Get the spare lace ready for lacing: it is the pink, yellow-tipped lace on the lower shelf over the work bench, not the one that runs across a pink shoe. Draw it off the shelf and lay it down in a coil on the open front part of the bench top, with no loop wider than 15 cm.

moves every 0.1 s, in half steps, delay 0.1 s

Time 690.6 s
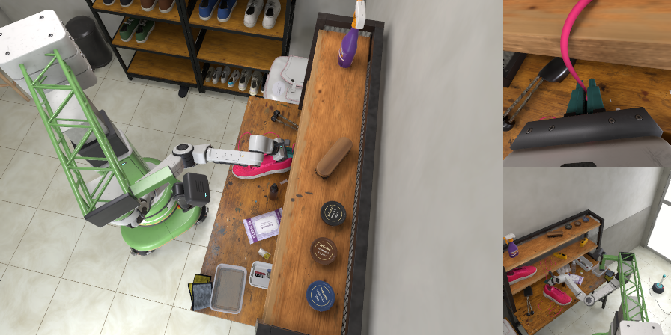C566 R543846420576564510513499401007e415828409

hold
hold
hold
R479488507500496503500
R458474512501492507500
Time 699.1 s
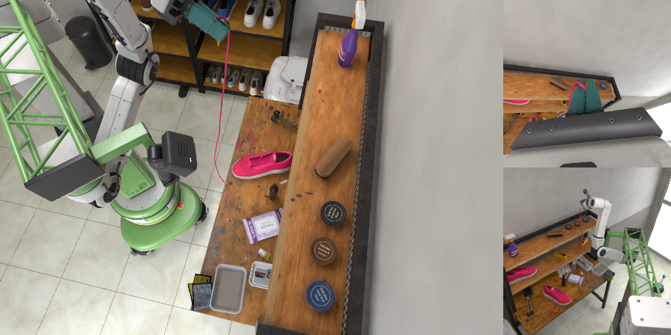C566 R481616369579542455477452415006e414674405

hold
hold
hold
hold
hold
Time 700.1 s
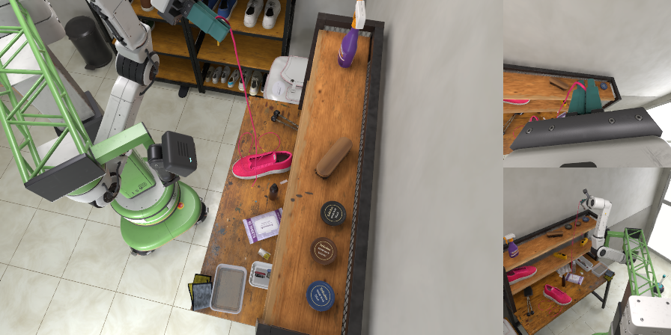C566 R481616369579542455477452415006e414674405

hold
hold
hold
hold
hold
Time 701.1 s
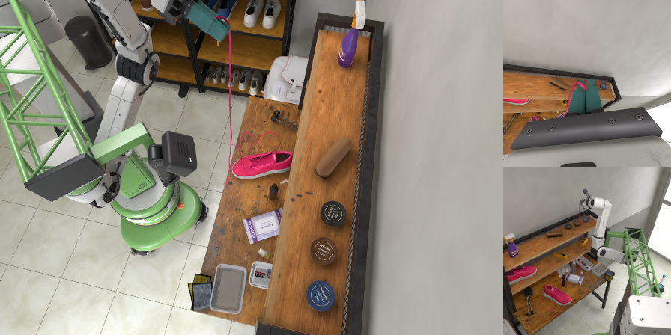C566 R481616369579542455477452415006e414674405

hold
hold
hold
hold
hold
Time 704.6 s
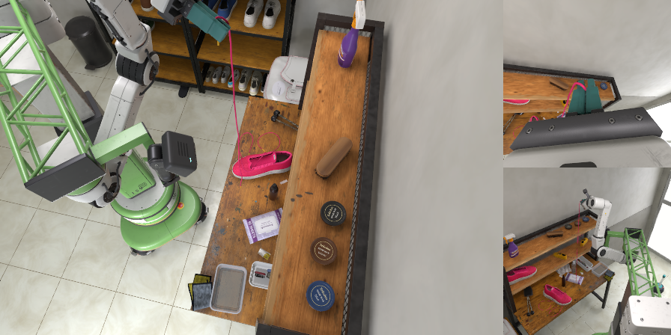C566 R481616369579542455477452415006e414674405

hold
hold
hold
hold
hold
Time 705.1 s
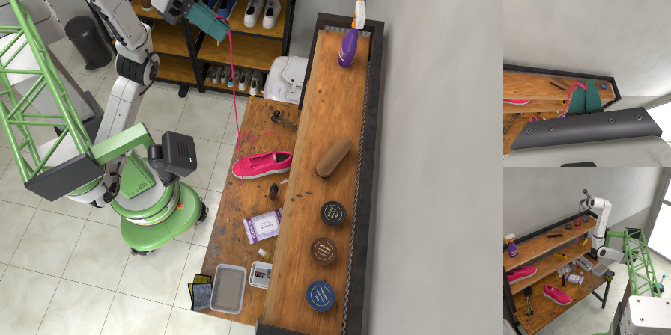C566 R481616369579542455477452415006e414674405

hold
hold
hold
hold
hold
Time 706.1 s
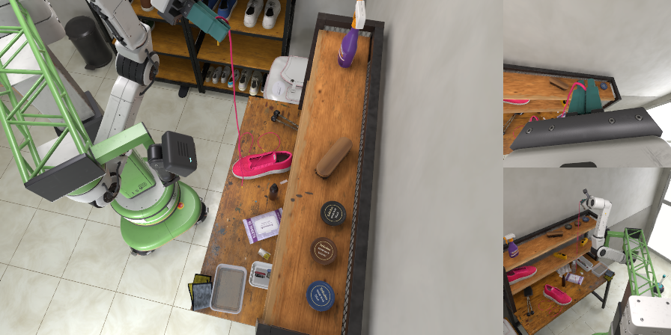C566 R481616369579542455477452415006e414674405

hold
hold
hold
hold
hold
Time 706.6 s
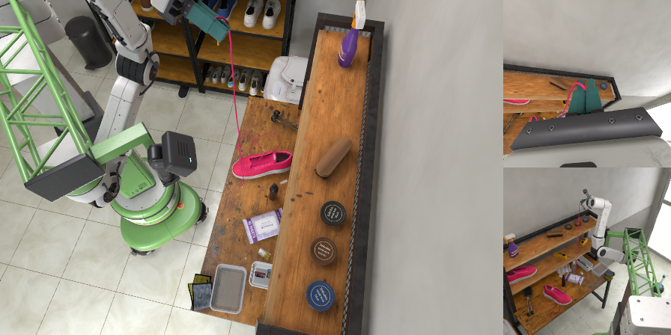C566 R481616369579542455477452415006e414674405

hold
hold
hold
hold
hold
hold
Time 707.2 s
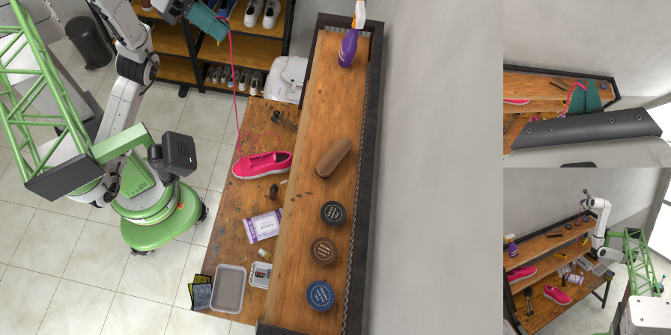C566 R481616369579542455477452415006e414674405

hold
hold
hold
hold
hold
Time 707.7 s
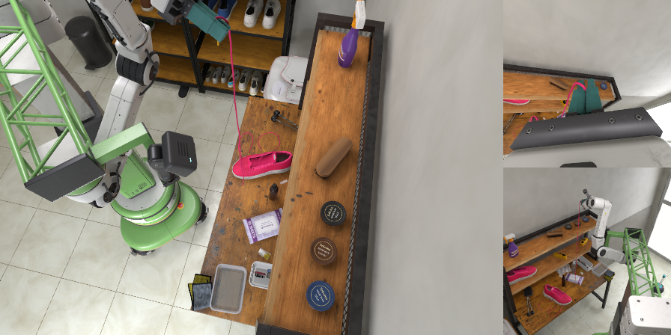C566 R481616369579542455477452415006e414674405

hold
hold
hold
hold
hold
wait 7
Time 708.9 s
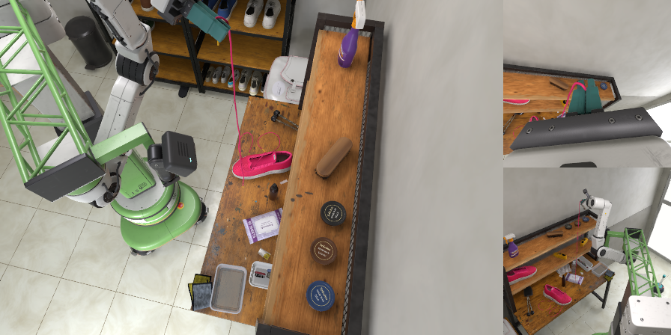C566 R481616369579542455477452415006e414674405

hold
hold
hold
hold
hold
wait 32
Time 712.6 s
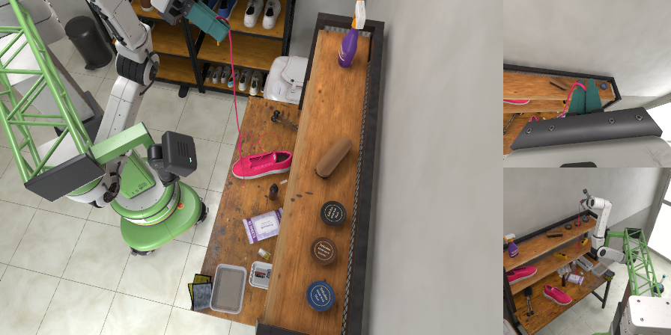C566 R481616369579542455477452415006e414674405

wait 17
R504518502500502500500
R511540504498504501500
R522560511
R527570517498504501500
R526578522497506503500
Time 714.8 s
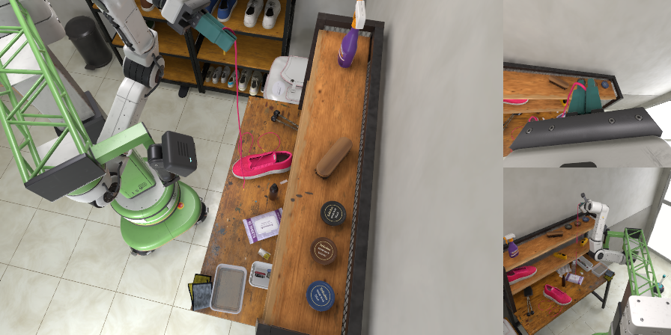C566 R484625370578542454476452416006e416681408

R522580526497506503500
R509580521497506503500
R496580511497506503500
R482578494497506503500
R471576480497506503500
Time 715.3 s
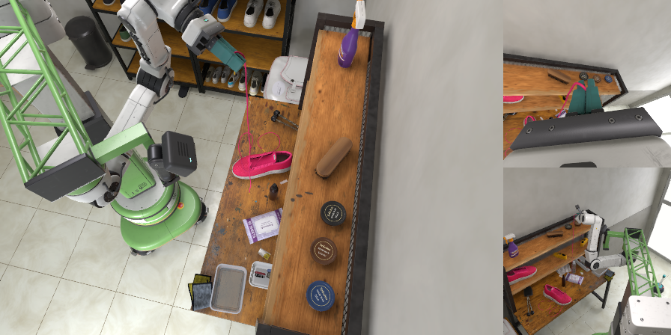C566 R487647375575542448472449419006e417702416

R460568471497506503500e491570515
R453560468496508501500e489564512
R444550473497508500500
R432544481497508500500
R424540490496508498500
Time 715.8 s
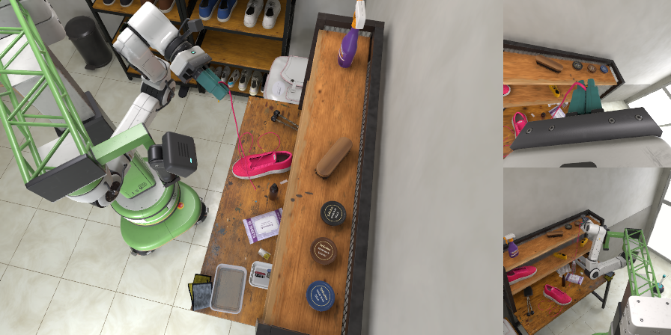C566 R475663368572540443468446422006e414720420

R422538494495510497500
R431534495495510497500
R445532493495510497500
R471530490493512498500
R499530486493512498500
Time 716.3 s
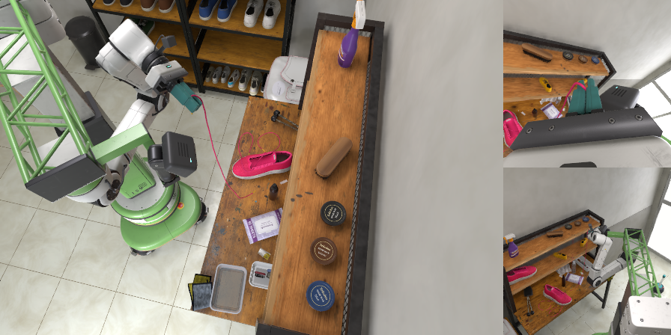C566 R457674365567534434459443429006e405737422

R529530479492510496500
R551532474492510496500
R571532473493510498500
R584534473493508498500
R585538474493508498500
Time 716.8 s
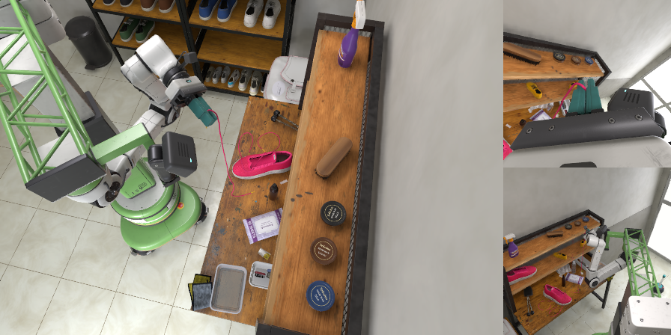C566 R469681360562528427452440436006e413746417

R580540478493506501500
R571542488494504502500
R556544498496504501500
R539548512497504500500
R522550523497502500500
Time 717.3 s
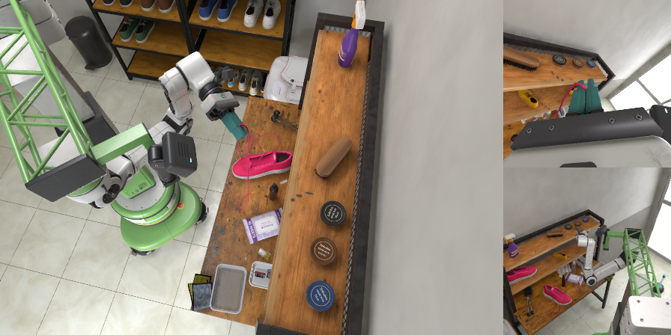C566 R488693356557525422449436442006e422757408

R505550535
R493550542498502501500
R481550546
R473550548498502501500
R465548549499502498500
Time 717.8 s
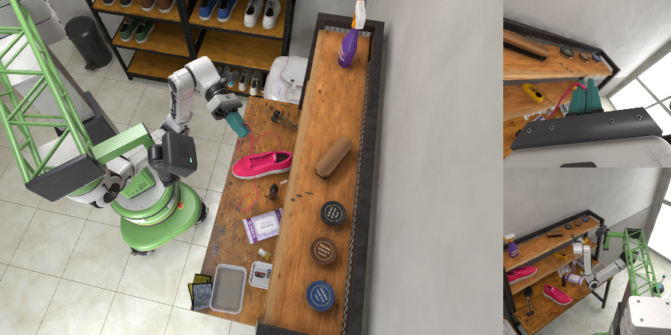C566 R487707366556523420448435444006e417768406

R458548550
R453546549
R448544550502502499500
R446542544500502497500
R442540537500502497500
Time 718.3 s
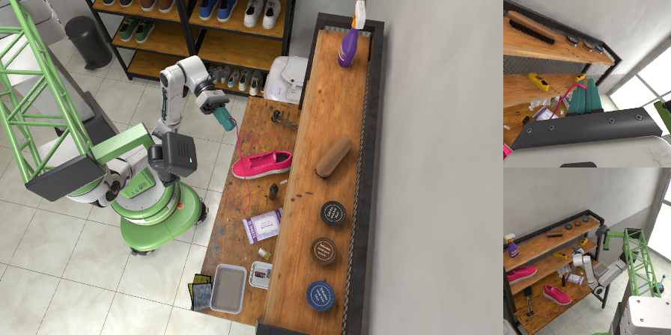C566 R474720381556521420446436446006e403781403

R441540523
R444540510502502499500
R451540491
R459542472502502499500
R470544454
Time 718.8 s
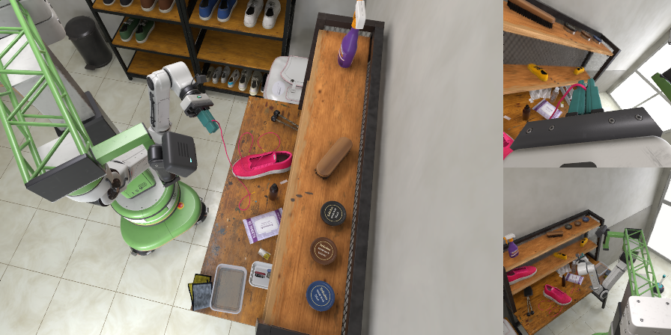C566 R461730382555521419445437445006e395788399

R483544444503502500500
R502546439504500502500
R515544443505498503500
R514528463
hold
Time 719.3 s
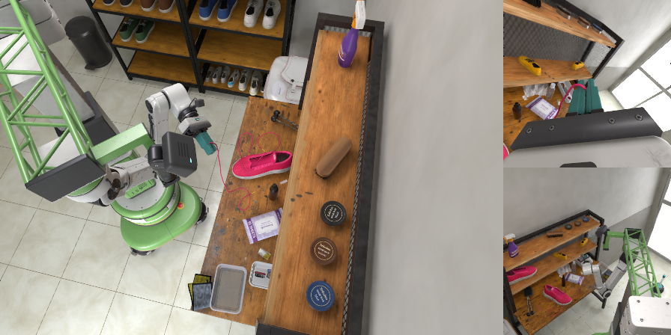C566 R460742368555524420445438443006e392800386

hold
hold
hold
hold
hold
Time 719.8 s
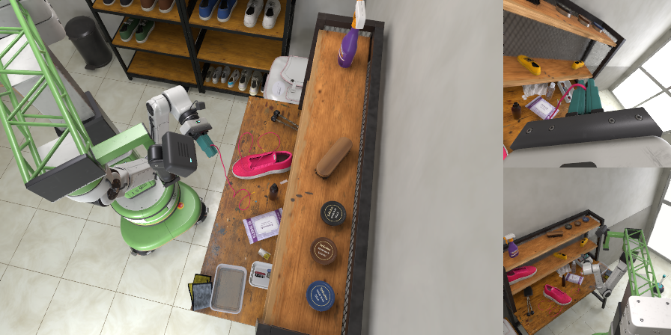C566 R460742367555524420446438443006e393800385

R523524484504498502500
R550546469505496503500
R565558469507494505500
R567560484509492505500
R566562498513490503500
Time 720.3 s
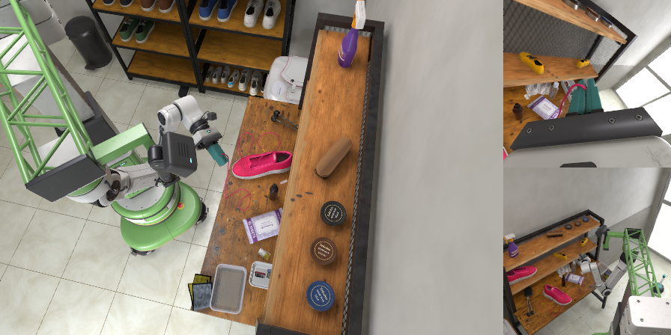C566 R470752363557529423449439439006e395803379

R563564508513488503500
R556564518514488504500
R547564526514486504500
R535564530513486503500
R525564534513488503500
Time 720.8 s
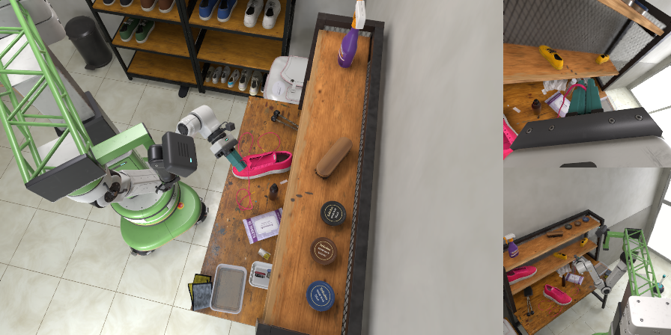C566 R485769366563539433457445428006e398806372

R514564535513490503500
R504562536511490501500
R491560533508490501500
R479558531508490501500
R463558525508490501500
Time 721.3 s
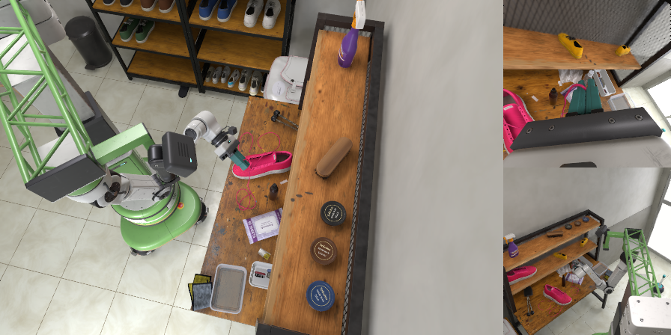C566 R486785375568545443465452420006e395810365

R450556518507492502500
R441552510507494502500
R436550504506494501500
R434550492504494502500
R436548482
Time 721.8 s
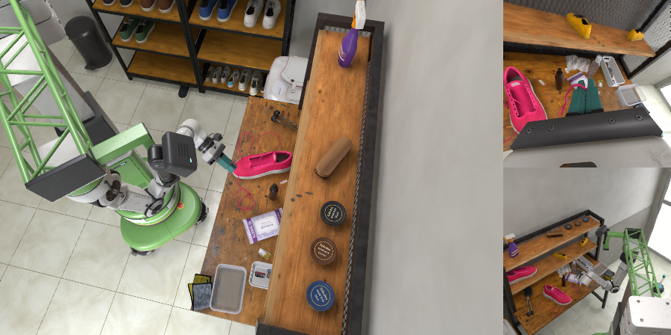C566 R470801378572549452472457414006e384816346

R446546469501496502500
R456546459501496502500e476498411
R471546443503498503500
R488544435501498504500
R506544428501498504500
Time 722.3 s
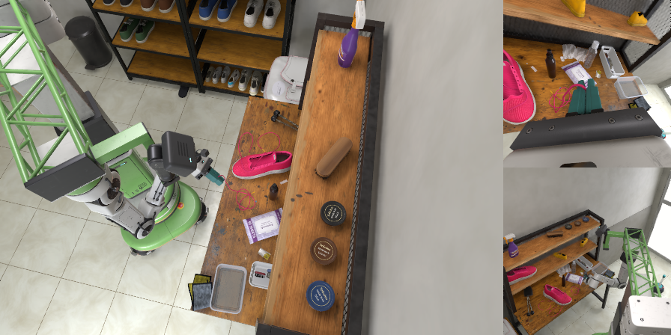C566 R460813366573551454475457413006e378815324

R521542428504496505500
R535544432505496503500e480488444
R547544441507494505500e486490457
R558544455508492504500e492494478
R564546468509492505500e496498495
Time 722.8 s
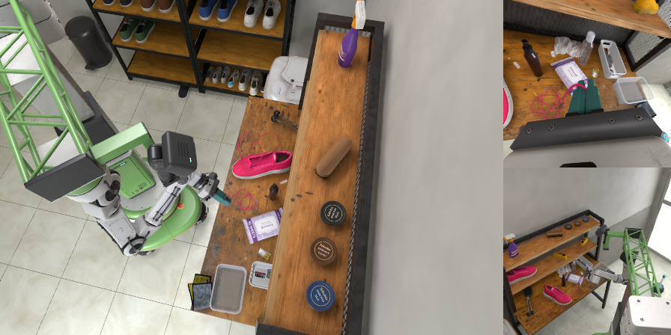C566 R469824350572556459480460411006e373813312

R566548482509492505500e505502512
R564548496511492504500e511504522
R563550513514490504500e515508531
R560552529514490504500e520508540
R551554543514490504500e524508545
